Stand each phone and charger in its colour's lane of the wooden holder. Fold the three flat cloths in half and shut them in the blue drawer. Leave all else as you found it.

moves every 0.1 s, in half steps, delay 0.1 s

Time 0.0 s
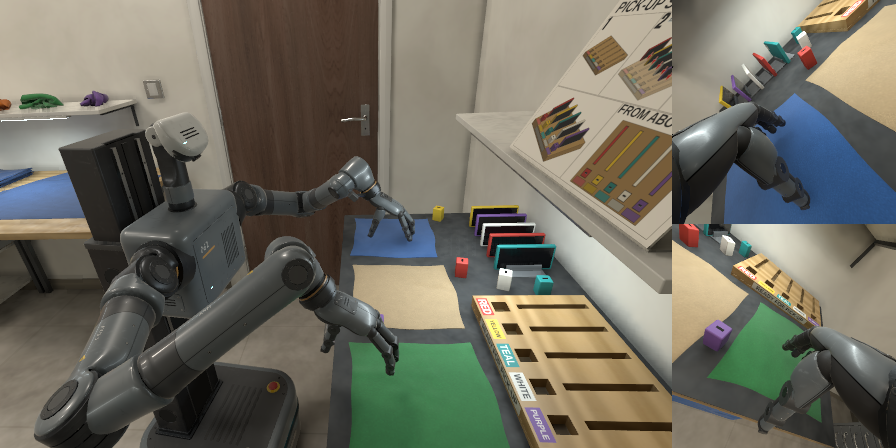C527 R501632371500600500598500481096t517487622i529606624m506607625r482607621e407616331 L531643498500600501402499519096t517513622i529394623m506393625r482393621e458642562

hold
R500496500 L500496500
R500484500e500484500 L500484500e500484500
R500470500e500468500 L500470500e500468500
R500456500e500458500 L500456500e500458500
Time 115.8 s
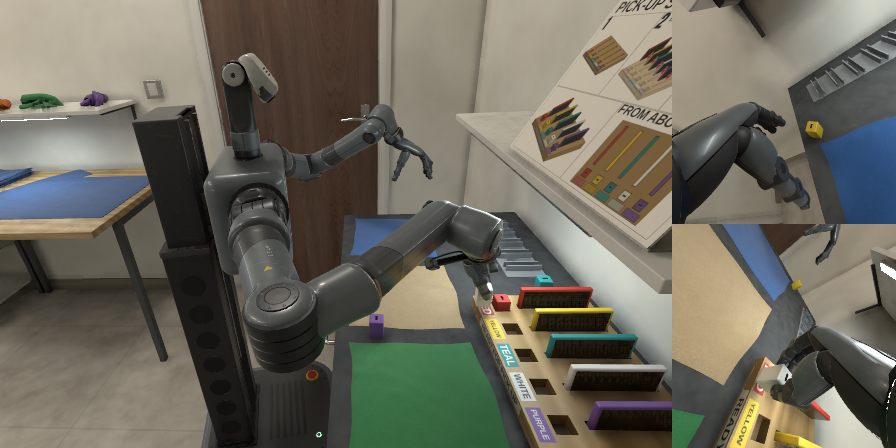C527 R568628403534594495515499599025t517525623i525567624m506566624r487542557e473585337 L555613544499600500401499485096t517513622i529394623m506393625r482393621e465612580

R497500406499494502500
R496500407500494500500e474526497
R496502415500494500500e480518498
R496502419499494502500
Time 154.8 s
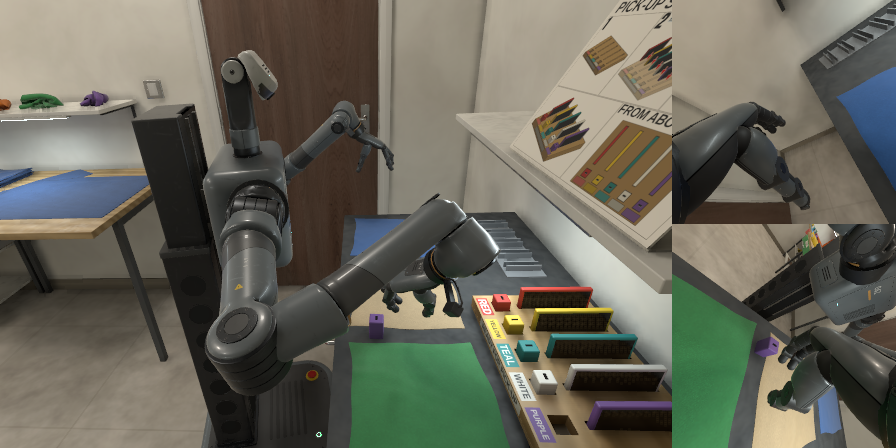C527 R525629395515594531409501542044t517516624i526577624m506577625r487540567e465593336 L526613570499600501401499485096t517513622i529394623m506393625r482393621e434621579

R457504498499472502500e489484496
R461502500499474502500e488466493
R464502502499476502500e490464497 Le500498500
R469502501500478500500e489466496
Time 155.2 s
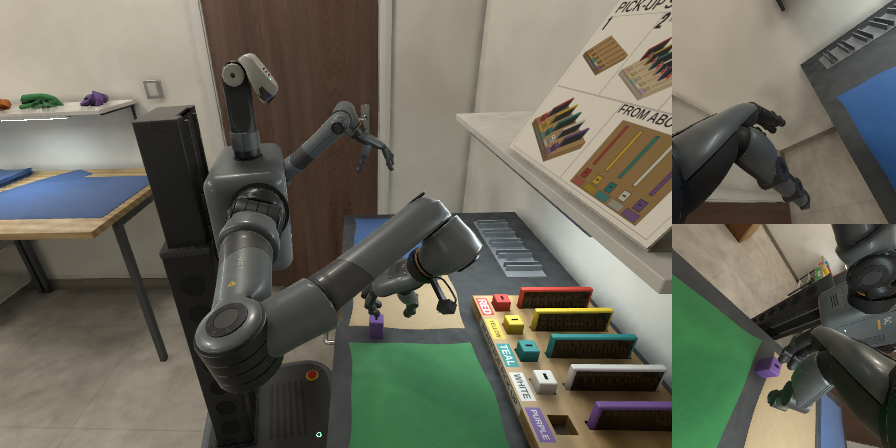C527 R517629395508594533403500523044t517516624i526577624m506577625r487540567e462588335 L526613571499600501401499485096t517513622i529394623m506393625r482393621e434622580

R475504499500482500500e492472498
R477504500500486500500e492482498
R484510504500488500500e498484499
R489518507500492500500e504484500
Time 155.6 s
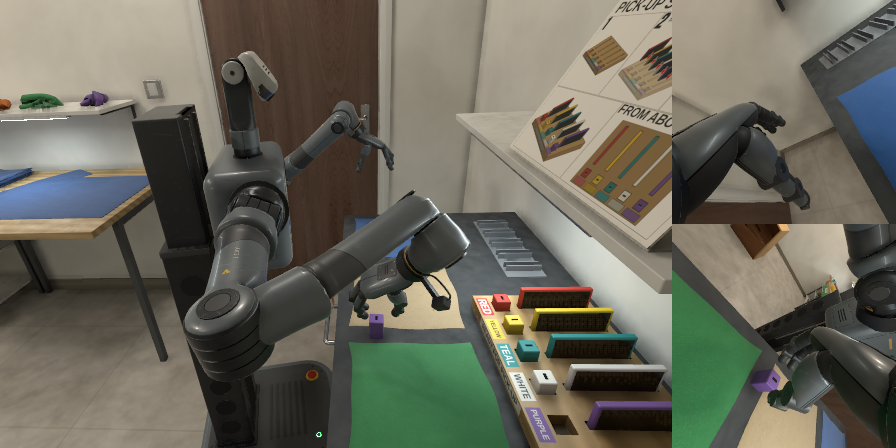C527 R511631395504594534401501511044t517516624i526577624m506577625r487540567e460584335 L526613570499600501401499485096t517513622i529394623m506393625r482393621e434621580

R497516505
R500514504
hold
hold
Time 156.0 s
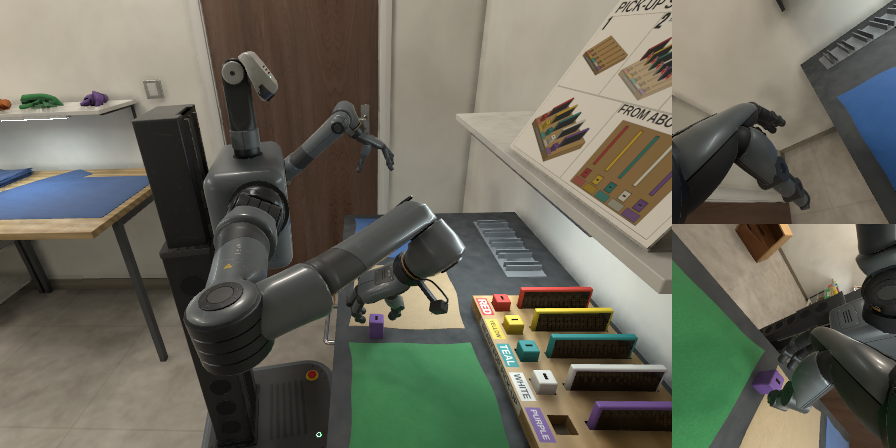C527 R511634396504594534401501510044t517516624i526577624m506577625r487540567e461582335 L526613570499600501401499485096t517513622i529394623m506393625r482393621e434621580

hold
R499506502
R500512504499500502500
R500516507
R500518507
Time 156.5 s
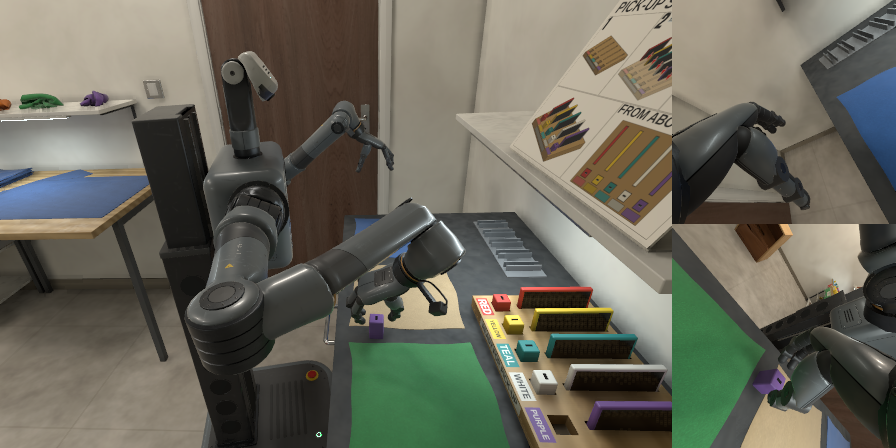C527 R511635397503594534401500510044t517516624i526577624m506577625r487540567e462581335 L526613570499600501401499485096t517513622i529394623m506393625r482393621e434621580

R499520509
R500518507
R501512505
R500508504
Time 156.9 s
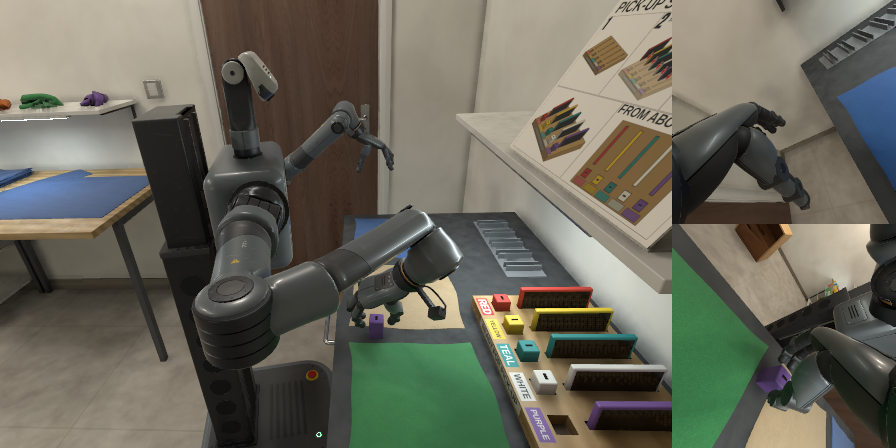C527 R511639398503594533401500510044t517516624i526577624m506577625r487540567e464580335 L526613570499600501401499485096t517513622i529394623m506393625r482393621e434621580

hold
R500502500
hold
hold
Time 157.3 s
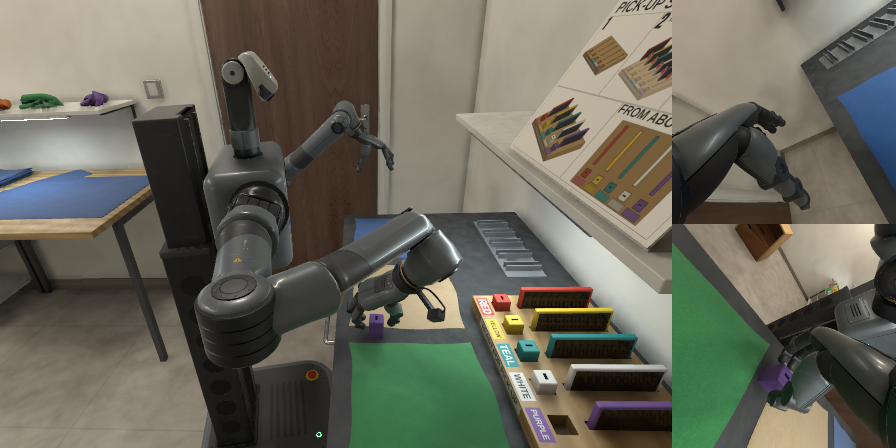C527 R511640399503594534401500510044t517516624i526577624m506577625r487540567e464580335 L526613570499600501401499485096t517513622i529394623m506393625r482393621e434621580

Rt500503500i500498500m500497500
Rt500505500i500495500m500495500
Rt500505500m500495500
Rt500505500i500496500m500495500
Rt500504500i500496500m500495500
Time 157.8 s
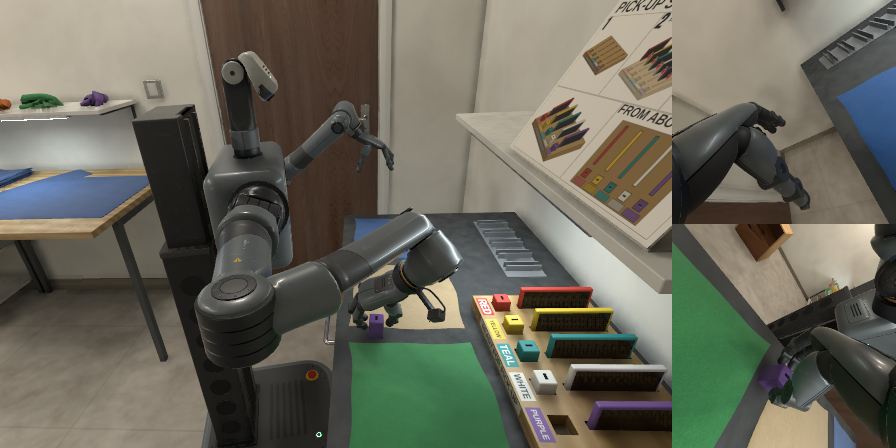C527 R511640399503594534401500510034t517521624i526572624m506572625r487540567e464580335 L526613570499600501401499485096t517513622i529394623m506393625r482393621e434621580

Rt500504500i500496500m500495500
Rt500505500i500496500m500495500
Rt500505500i500496500m500495500
Rt500501500i500501500m500499500
Rt500508498i500497499m500496498r500500499
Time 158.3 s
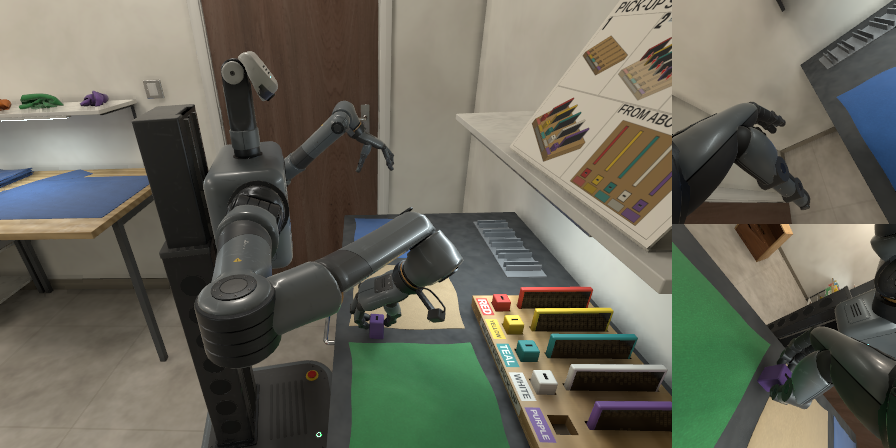C527 R511640399503594534401500510026t517525624i526569624m506567625r487540566e464580335 L526613570499600501401499485096t517513622i529394623m506393625r482393621e434621580

Rt501516496i500494499m500493497r500500497
Rt502521494i499490498m500490496
Rt502519494r500500497
Rt502520494i499489497m500489496r500500497
Rr500500497
Rr500500497
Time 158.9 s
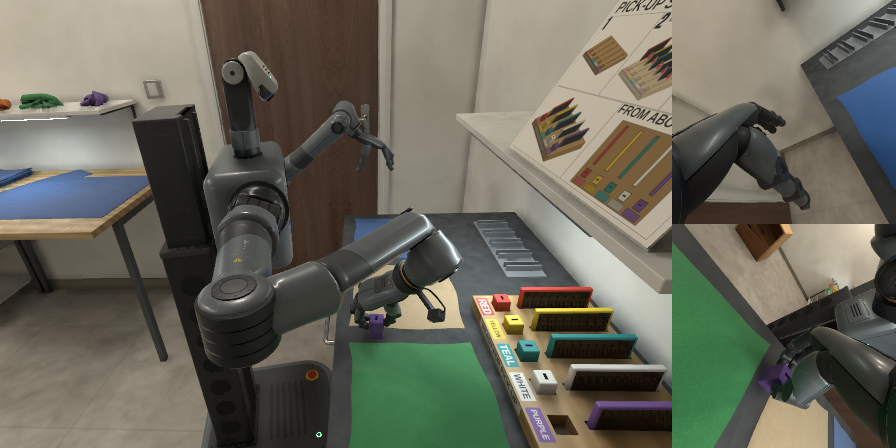C527 R511640399503594534401500510025t517527623i525568625m506567625r487540562e464580335 L526613570499600501401499485096t517513622i529394623m506393625r482393621e434621580

hold
R500498500r500501497
R501490498
R502480497
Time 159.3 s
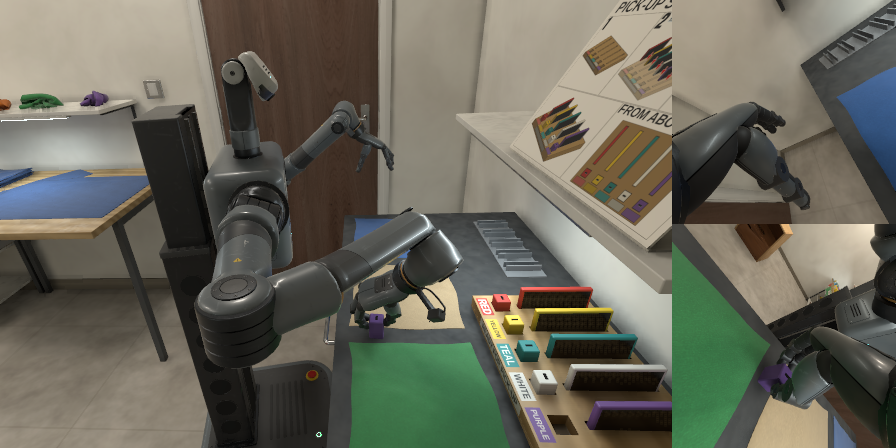C527 R511640399503594534401500510024t517526623i525568625m506567625r487541559e464580335 L526613570499600501401499485096t517513622i529394623m506393625r482393621e434621580

R506470494r500501498e500496500
R508462491502502501500e496494500
R517466482500510500500e496500500
R525476473500520500500
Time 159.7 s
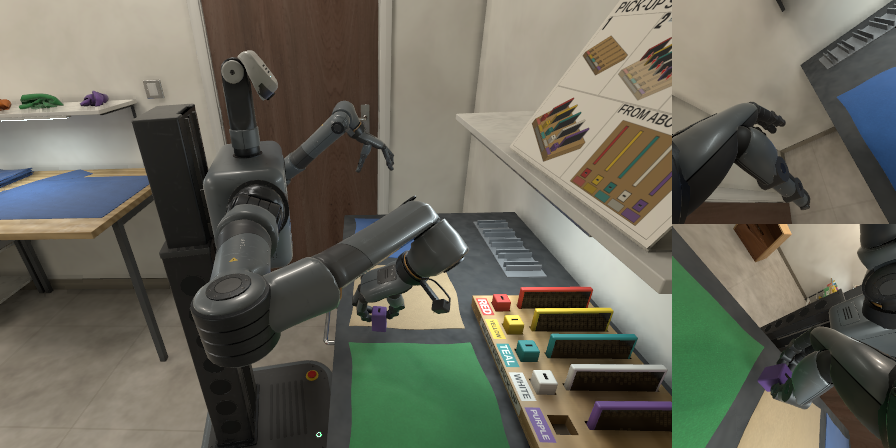C527 R513632396504594534401500513024t517526623i525568625m506567625r487542557e463580335 L526613570499600501401499485096t517513622i529394623m506393625r482393621e434622580

R532486465500526500500
R533494459500530500500
R536498458500534500500
R538498458500536500500
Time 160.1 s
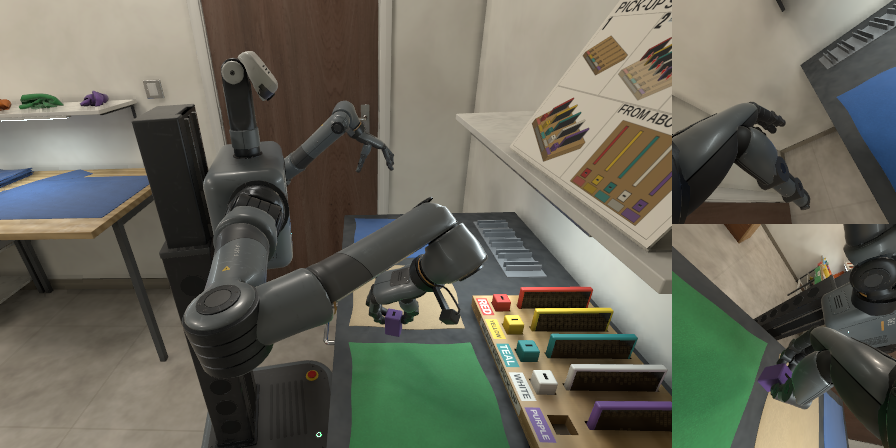C527 R521631388512594532406500535024t517526623i525568625m506567625r487542556e459584334 L526613570499600501401499485096t517513622i529394623m506393625r482393621e434621580

R540496459500534500500e495498501
R538498458500534500500
R538498458500536500500
R537496459500534500500
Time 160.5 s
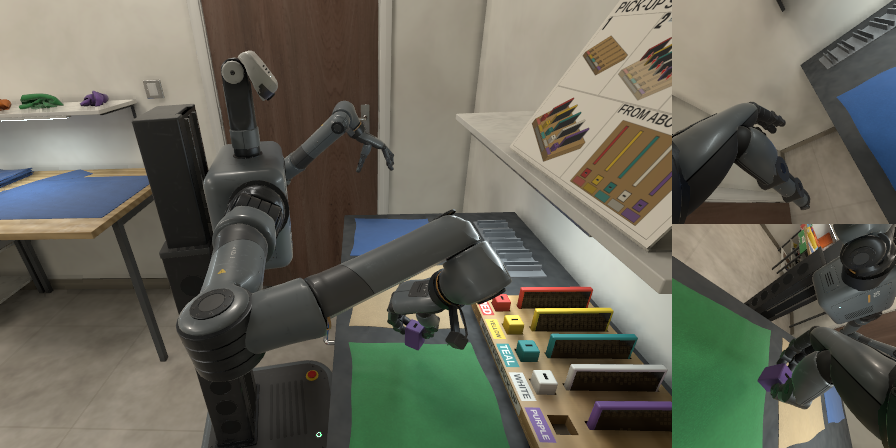C527 R529630379519594528418499558024t517526623i525568625m506567625r487542556e458585334 L526613570499600501401499485096t517513622i529394623m506393625r482393621e434621580

R538496458500534500500
R540496459500534500500
R539496460500534500500e499496497
R537498459498534499500e498494499
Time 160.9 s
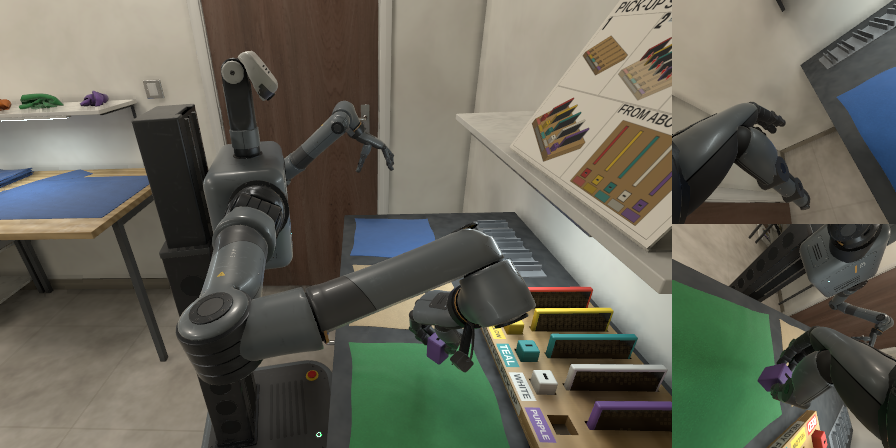C527 R538630370525594522436499577024t517526623i525568625m506567625r487542556e458585334 L526613570499600501401499485096t517513622i529394623m506393625r482393621e434621580

R537498459498534499500e502494501
R538496458500534500500
R538496458500536500500
R539496460500534500500
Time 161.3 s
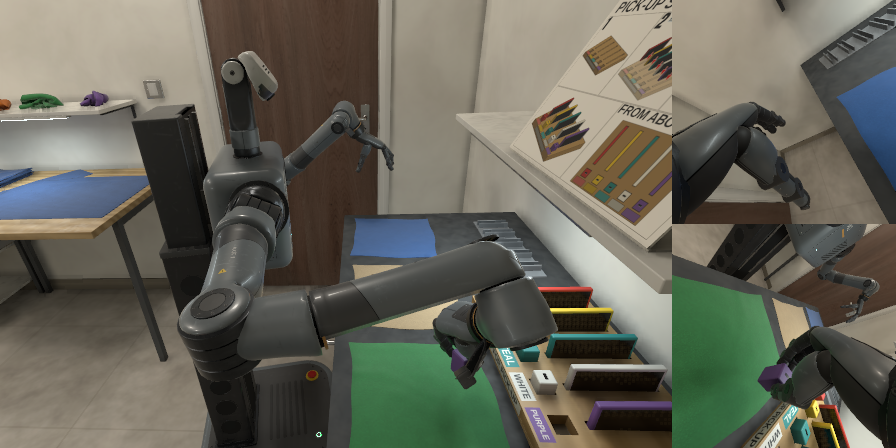C527 R547629360530594515458499591024t517526623i525568625m506567625r487542556e459584334 L526613570499600501401499485096t517513622i529394623m506393625r482393621e434621580

R538498462501534498500
R536498461499534497500e505488499
R535496463498532499500e507490500
R533496466500528500500e508488502
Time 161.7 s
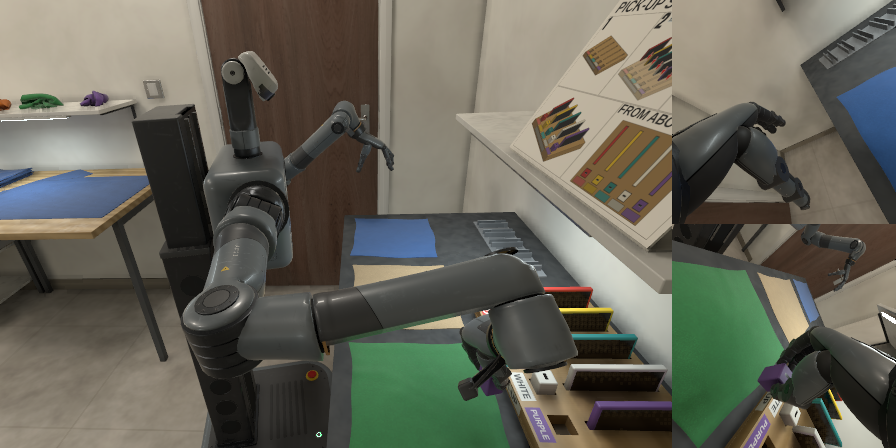C527 R555629352533594506481500598024t517526623i525568625m506567625r487542556e461583335 L526613570499600501401499485096t517513622i529394623m506393625r482393621e434621580

R532498468500526500500e508494502
R532498468500526500500e513492501
R538498474500522500500e521486503
R542500476500516500500e531482506
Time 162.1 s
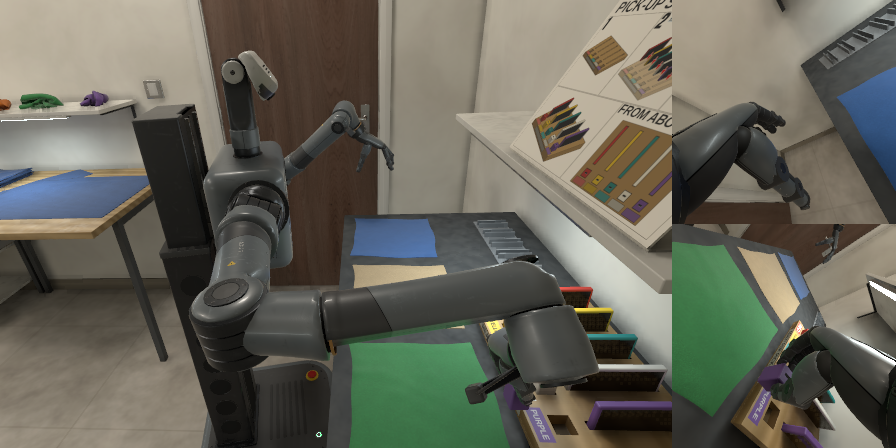C527 R562628345533594501500499600024t517526623i525568625m506567625r487542556e464580335 L526613570499600501401499485096t517513622i529394623m506393625r482393621e434621579

R545500482499510497500e537482508
R543500486498506499500e540500507
R538500490e538516506
R535502492e534520508
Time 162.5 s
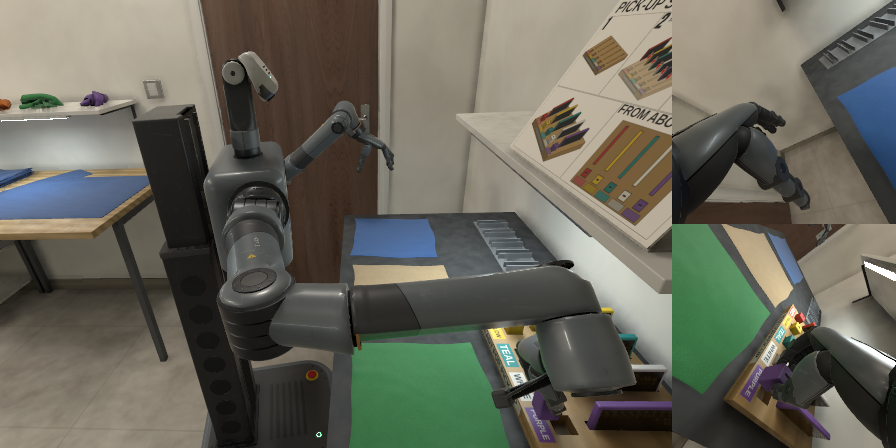C527 R571629342533594499505500600024t517526623i525568625m506567625r487542556e472580337 L526613571499600501401499485096t517513622i529394623m506393625r482393621e434621579

R529504494
R523504497
R512506500
R503510499
